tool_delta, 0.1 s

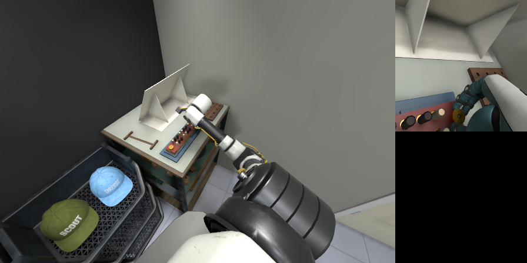R -23 534 593, 0 100 1, -29 -1 96, 16, tips 14 31 124, 24 63 126, 6 63 125, -10 41 57, -22 41 52. Base. Head -46 45. Camera 603, 1 72 69, 100 -1 0

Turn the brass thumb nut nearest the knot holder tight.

R499499500500499485501t500498500i500502500m500502500r500499500l500499501 B500500500
